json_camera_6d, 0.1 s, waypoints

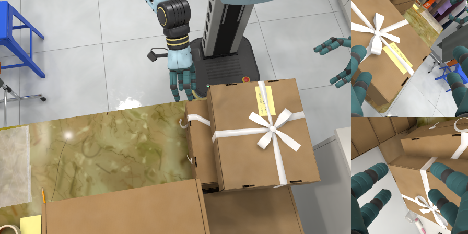R 28 -75 860, 15 85 51, 19 -53 82, 47, tips 19 -32 131, 19 32 131, -19 32 131, -19 -32 131. L 448 -147 864, -82 51 24, -57 -76 -33, 98, tips 19 57 131, 19 -57 131, -19 -57 131, -19 57 131. Camera 1185, 1 -33 -94
{"right": {"position": [0.028, -0.075, 0.860], "rotation": [-0.970, 0.027, 0.241, 0.190, -0.533, 0.824], "gripper": 0.047, "thumb": [0.019, -0.032, 0.131], "index": [0.019, 0.032, 0.131], "middle": [-0.019, 0.032, 0.131], "ring": [-0.019, -0.032, 0.131]}, "left": {"position": [0.448, -0.147, 0.864], "rotation": [-0.018, 0.406, -0.914, -0.567, -0.756, -0.325], "gripper": 0.098, "thumb": [0.019, 0.057, 0.131], "index": [0.019, -0.057, 0.131], "middle": [-0.019, -0.057, 0.131], "ring": [-0.019, 0.057, 0.131]}}

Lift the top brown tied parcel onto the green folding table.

{"right": {"position": [0.049, -0.034, 0.859], "rotation": [-0.954, 0.292, 0.069, -0.057, -0.403, 0.914], "gripper": 0.047, "thumb": [0.019, -0.031, 0.130], "index": [0.019, 0.032, 0.130], "middle": [-0.019, 0.032, 0.130], "ring": [-0.019, -0.032, 0.130]}, "left": {"position": [0.473, -0.133, 0.865], "rotation": [0.061, 0.239, -0.969, -0.379, -0.893, -0.244], "gripper": 0.098, "thumb": [0.019, 0.057, 0.131], "index": [0.019, -0.058, 0.131], "middle": [-0.019, -0.058, 0.131], "ring": [-0.019, 0.058, 0.131]}}
